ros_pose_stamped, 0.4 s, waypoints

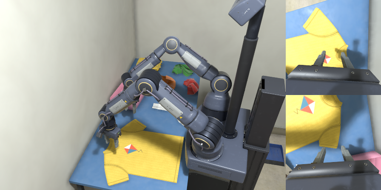R 559 -65 138, -1 0 -100, 98 -19 -1, 51. L 551 211 124, -1 0 -100, 98 -19 -1, 51. Base. Camera 28 1018 1159, 30 -74 -60, -93 -36 -3
right_pose: {position: {x: 0.5595, y: -0.0648, z: 0.1385}, orientation: {x: -0.773, y: -0.634, z: 0.002, w: 0.003}}
right_gripper: {position: 0.0513}
left_pose: {position: {x: 0.5509, y: 0.2114, z: 0.1239}, orientation: {x: -0.772, y: -0.635, z: 0.003, w: 0.001}}
left_gripper: {position: 0.0510}
base: {forward: 0.0000, left: 0.0000, turn_left: 0.000}

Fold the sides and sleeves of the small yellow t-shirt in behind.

right_pose: {position: {x: 0.6039, y: 0.0008, z: 0.0935}, orientation: {x: -0.673, y: -0.739, z: -0.001, w: 0.001}}
right_gripper: {position: 0.0473}
left_pose: {position: {x: 0.5734, y: 0.2626, z: 0.0917}, orientation: {x: -0.672, y: -0.740, z: 0.001, w: -0.001}}
left_gripper: {position: 0.0470}
base: {forward: -0.0002, left: -0.0001, turn_left: 0.000}
